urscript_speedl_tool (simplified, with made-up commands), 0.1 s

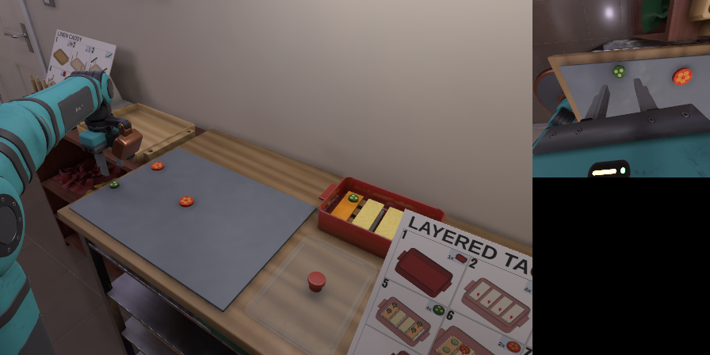R -412 542 815, 1 100 0, 43 0 90, 44. Camera 620, 2 57 82, 100 -3 0

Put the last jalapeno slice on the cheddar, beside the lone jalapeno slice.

speedl(in_tool([0.000, 0.000, 0.019, 0.00, 0.00, 0.00]), a=5)
rq_move(154)
